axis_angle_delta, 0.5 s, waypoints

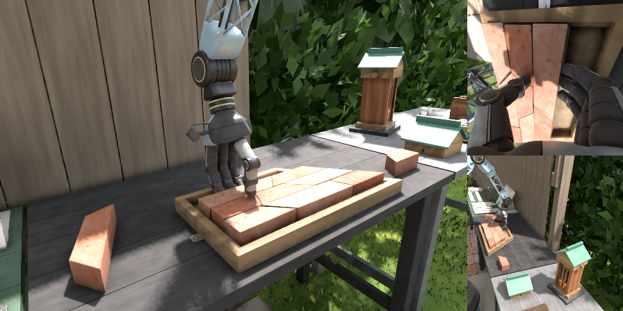R 548 -259 70, -21 26 -94, 62 -71 -33, 56, tips 0 -40 175, 30 39 178, 0 39 178, -30 39 178. Base. Camera 471 365 363, 13 -94 -33, -99 -13 -4

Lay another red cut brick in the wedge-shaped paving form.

position: 0.0 1.0 3.4; rotation: -0.18 -0.19 0.97 2.3; gripper: 7.6; thumb: 0.0 -0.9 0.0; index: 0.0 1.1 0.0; middle: 0.0 1.1 0.0; ring: 0.0 1.1 0.0
base: 0.0 0.0 0.0
